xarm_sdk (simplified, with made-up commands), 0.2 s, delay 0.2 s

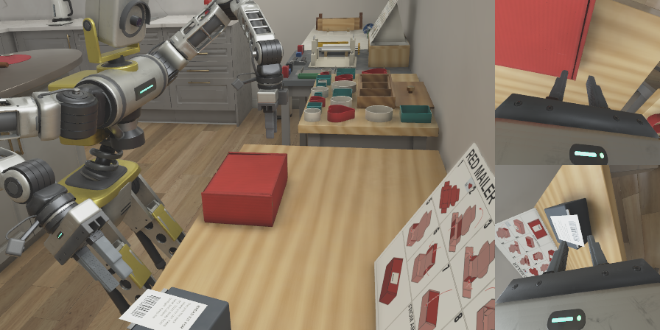R 295 -537 117, 69 -13 -71, -70 13 -71, 37. L 417 89 146, 0 0 -100, -4 100 0, 36. Base. Camera 678 -1076 570, -25 88 -40, 97 25 -5
right.set_servo_cartesian([294.8, -536.9, 116.9, -135.1, 0.0, -100.7])
right.set_gripper_position(290)
left.set_servo_cartesian([416.9, 89.1, 146.0, 179.9, 0.1, -177.9])
left.set_gripper_position(278)
base.move(0.0, 0.0, 0.0)

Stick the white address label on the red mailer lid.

right.set_servo_cartesian([327.4, -545.0, 85.6, -134.9, -0.2, -100.5])
right.set_gripper_position(96)
left.set_servo_cartesian([417.0, 89.0, 146.0, 179.9, 0.1, -177.9])
base.move(0.1, 0.1, 0.0)
